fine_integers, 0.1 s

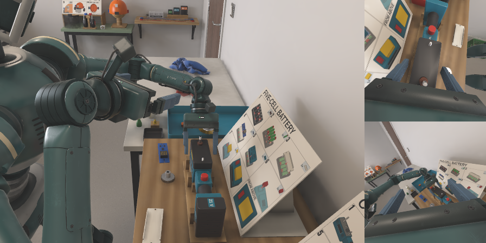R 358 -85 1277, 48 84 -26, 85 -52 -12, 110. L 507 129 963, -1 -57 -82, -100 0 0, 82. Base. Camera 390 -604 1511, 6 86 -51, 100 -5 4
35826,-8461,127668,-18496,-9253,-13134,11000,50651,12864,96325,18740,-18789,5781,8222,0,0,0

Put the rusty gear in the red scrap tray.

35828,-8459,127665,-18495,-9252,-13133,11000,50650,12863,96325,18748,-18788,5782,4222,1,-3,-1
